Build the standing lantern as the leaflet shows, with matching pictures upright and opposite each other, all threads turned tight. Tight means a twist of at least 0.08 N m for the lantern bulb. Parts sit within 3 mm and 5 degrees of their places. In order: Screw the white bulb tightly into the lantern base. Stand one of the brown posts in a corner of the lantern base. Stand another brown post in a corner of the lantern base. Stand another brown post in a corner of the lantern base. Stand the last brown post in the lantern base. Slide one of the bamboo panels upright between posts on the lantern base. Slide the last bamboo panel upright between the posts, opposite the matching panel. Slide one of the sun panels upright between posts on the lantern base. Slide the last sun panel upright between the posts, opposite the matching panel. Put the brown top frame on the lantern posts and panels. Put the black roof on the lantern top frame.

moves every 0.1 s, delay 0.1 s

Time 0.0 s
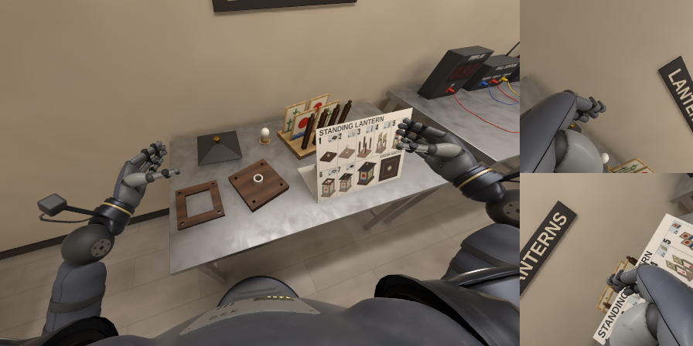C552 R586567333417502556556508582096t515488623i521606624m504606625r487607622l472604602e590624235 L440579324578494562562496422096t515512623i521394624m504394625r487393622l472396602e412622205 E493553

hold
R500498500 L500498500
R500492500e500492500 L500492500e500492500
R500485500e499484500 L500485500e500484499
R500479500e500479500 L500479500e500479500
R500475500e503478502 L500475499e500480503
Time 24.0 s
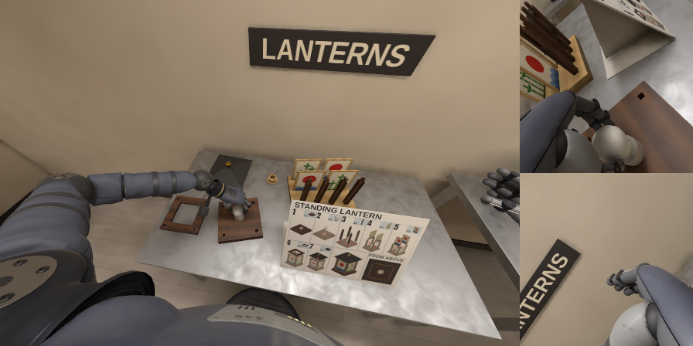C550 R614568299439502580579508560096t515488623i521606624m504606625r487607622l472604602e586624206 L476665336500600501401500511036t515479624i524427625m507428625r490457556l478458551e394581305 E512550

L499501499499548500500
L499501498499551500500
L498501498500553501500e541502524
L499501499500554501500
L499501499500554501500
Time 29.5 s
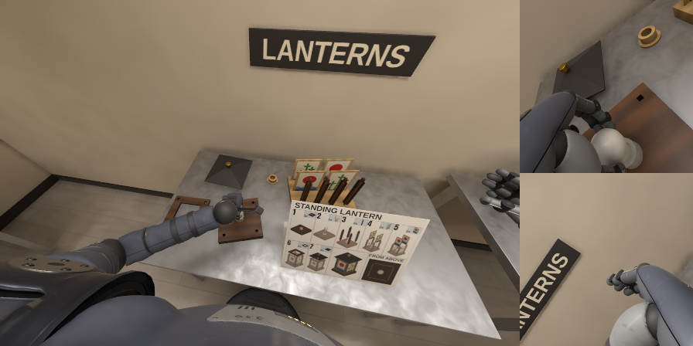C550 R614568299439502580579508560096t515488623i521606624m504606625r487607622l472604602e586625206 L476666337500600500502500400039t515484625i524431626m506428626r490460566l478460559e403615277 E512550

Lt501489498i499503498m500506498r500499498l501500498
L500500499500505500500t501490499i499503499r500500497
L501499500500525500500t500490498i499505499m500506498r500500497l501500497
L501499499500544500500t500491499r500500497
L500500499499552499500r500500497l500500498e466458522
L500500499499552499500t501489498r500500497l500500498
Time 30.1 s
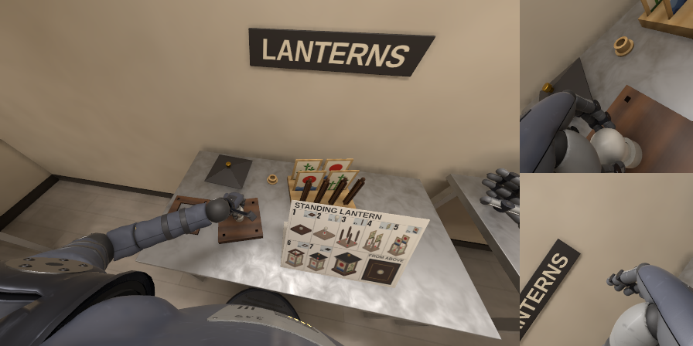C550 R614568300439502580579508560096t515488623i521606624m504606625r487607622l472604602e586625206 L477666336499600500459500409036t515481624i523431625m507429625r490460562l479460556e392603282 E512550

L500499499500545499500t501488498i500505499m499507498r500500497l500500498
L500499499500539499500t501486498i500506499l500499498
L500499499500537500500r500499498l500499498e501469529
L499499500500534500500t500488498i499505499r500499498l500499498
L499500501499532500500t500490498i499504499m500506498
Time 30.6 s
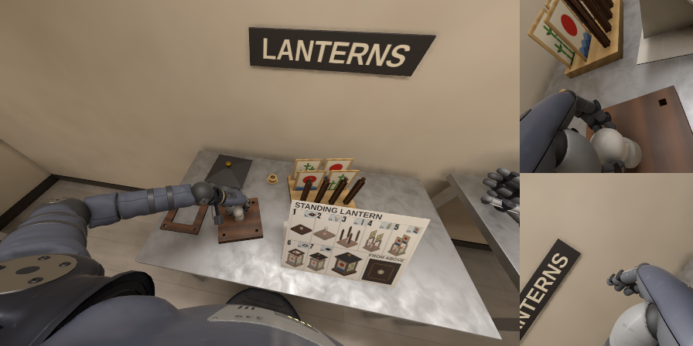C550 R614568299440502580579508560096t515488623i521606624m504606625r487607622l472604602e586625206 L477666336499600500406499466035t515481624i524431625m506430625r490459558l479459552e389586296 E512550

L500500500499533500500t499488498i499505499m500507498r499499499l500499499
L500499500500538500500t499487498i499506499
L500499500500544499500r499499499
L500499500499548499500t498487498r500498499
L500499500499551500500m500508498
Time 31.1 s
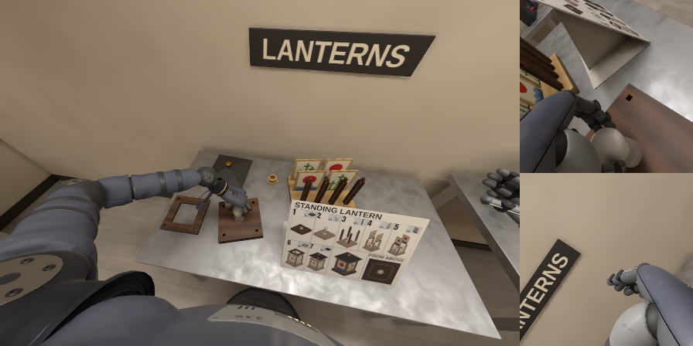C550 R614568300440502580579508560096t515488623i521606624m504606625r487607622l472604602e586625206 L476666336500600501407500536035t516481624i524431625m506430625r490458556l478458551e399587305 E512550

L500499500500553500500e541502527
L500499500500554500500
L500499501500554501500
L501499501500554501500
L501499501500554501500e541491519
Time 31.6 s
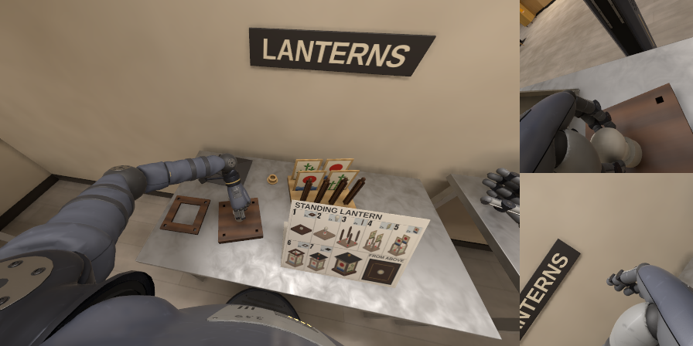C550 R614568299440502580579508560096t515488623i521606624m504606625r487607622l472604602e586625206 L476666336501600500479500598035t516480624i524431625m506429626r490457556l478458551e420587317 E512550

L501499500500554501500
L501499500500554501500t497488497
L501499501500554501500e525491509
L501499500500540501500
L502499499500519501500
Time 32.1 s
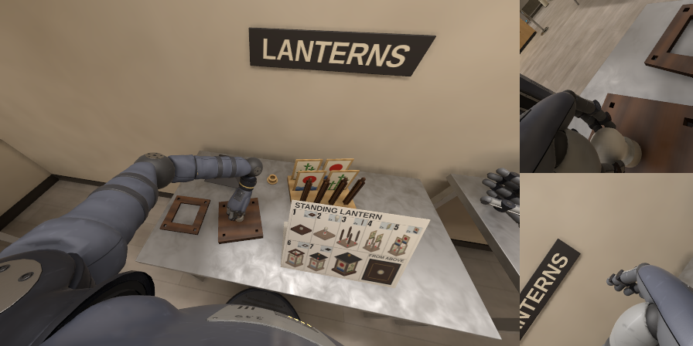C550 R614568299440502580579508560096t515488623i521606624m504606625r487607622l472604602e586625205 L475666336501600500569500572035t514480624i524431625m506429626r490457556l478458551e434582323 E512550

hold
hold
Lt499488498
Lt499494499i500503499m500504499
Lt500501500i500499500m500499500
Lt500502500i500498500m500498500
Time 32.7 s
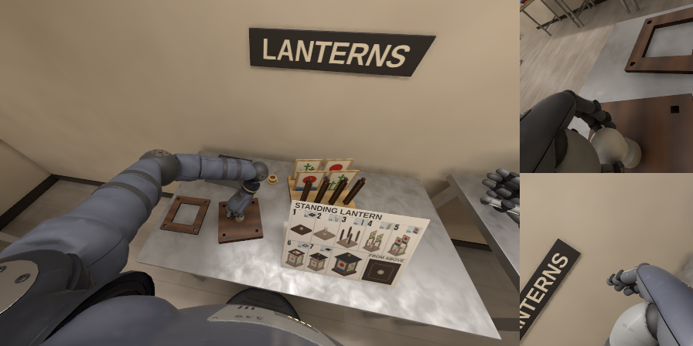C550 R614568299439502580579508560096t515488623i521606624m504606625r487607622l472604602e586625205 L476666336500600499575500566037t514481624i524430625m506428626r490457556l478458551e435582323 E512550

L501499499501496500500t500503500i500497500m500497500
L501499499501478500500t500504500i500497500m500497500
L500500499500458500500t500504500i499493500m500494500r500502502l500501502
L499500500500448500500t500501500i499493500m500496500r500503504l501502503
L499501499500447500500i499496499r500502506l501503504e473506491
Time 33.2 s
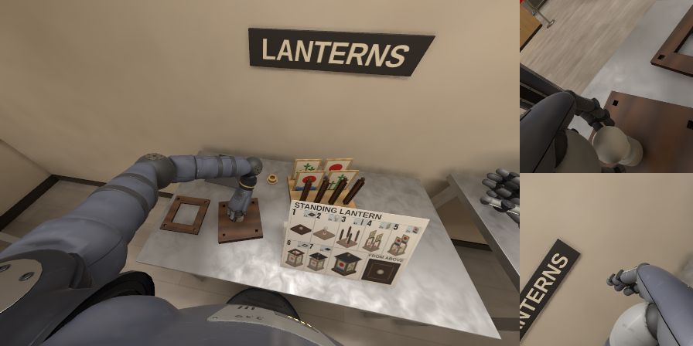C550 R614568299439502580579509560096t515488623i521606624m504606625r487607622l472604602e586625206 L476666336500600500532500595049t514486624i524422626m506422626r490459558l478459553e429585321 E512550

L499501499500447500500t501499500i500499500r500501505l501501505
L500500500500447499500i500501500
L500500499500447499500r500500502l500500503e458502482
L500500499500447500500r500500502
L500500500500447500500r500500502l500500502
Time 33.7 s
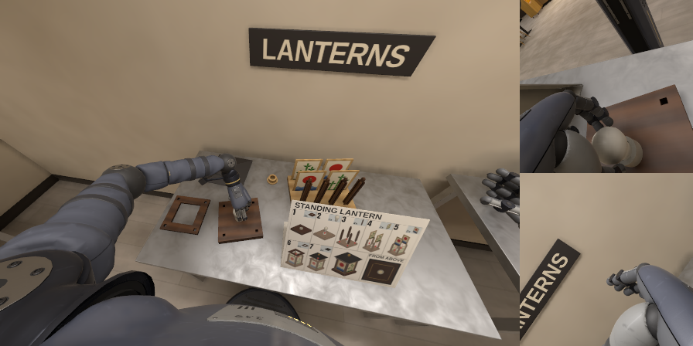C550 R614568299439502580579508560096t515488623i521606624m504606625r487607622l472604602e586625206 L476666336499600500437500578048t515485624i523421625m506422626r490460564l479461558e409587312 E512550

L501500500501448499500r500500502
L501500500501451499500e465492478
L500500499501454500500
L500500500501459500500
L501500499500464499500e484499485
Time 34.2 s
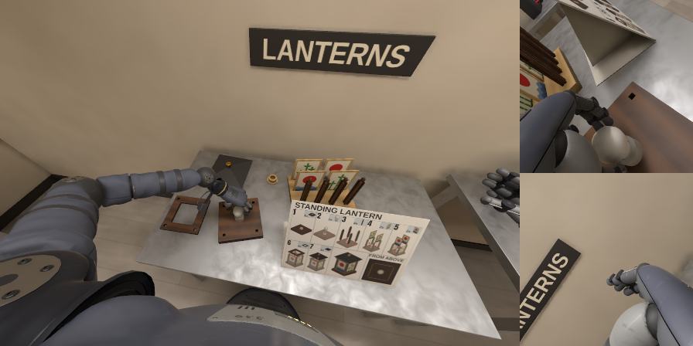C550 R614568300439502580579508560096t515488623i521606624m504606625r487607622l472604602e586625206 L476666337499600500400499499048t515485624i523421625m506422626r490460566l479461560e392584301 E512550

L502500498500466499500e488511480
L502500499500466500500e491523473
L501499500500464500500e496534465
L500500501500463500500e502538463
L499500501501458500500
